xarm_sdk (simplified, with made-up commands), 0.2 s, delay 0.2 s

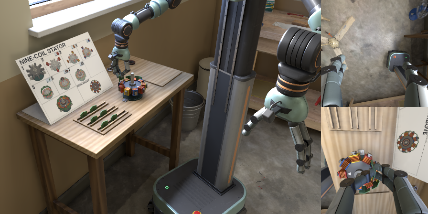R 267 -361 120, 2 -8 -100, 33 -94 8, 0, tips 0 -6 145, 12 5 146, -12 6 146. L 464 546 376, 0 0 -100, 0 -100 0, 126, tips 0 75 145, 12 -74 147, -12 -74 147. Base. Camera 1031 795 835, -56 -63 -54, -76 65 4
right.set_servo_cartesian([267.3, -361.4, 119.9, 175.5, 0.6, 19.3])
right.set_gripper_position(0)
right.move_thumb(0.0, -5.8, 144.5)
right.move_index(11.5, 5.4, 146.1)
right.move_middle(-11.5, 5.7, 145.9)
left.set_servo_cartesian([464.0, 546.2, 376.2, 179.9, 0.1, 0.0])
left.set_gripper_position(850)
left.move_thumb(0.0, 75.1, 145.4)
left.move_index(11.5, -74.1, 146.5)
left.move_middle(-11.5, -74.1, 146.5)
base.move(0.0, 0.0, 0.0)

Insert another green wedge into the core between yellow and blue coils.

right.set_servo_cartesian([245.1, -395.9, 105.7, 175.5, 0.6, 19.7])
right.move_thumb(0.0, 6.5, 138.2)
right.move_index(11.5, -4.5, 142.1)
right.move_middle(-11.5, -3.1, 142.0)
left.set_servo_cartesian([464.1, 546.2, 375.9, 179.9, 0.1, 0.0])
base.move(0.0, 0.2, 0.0)
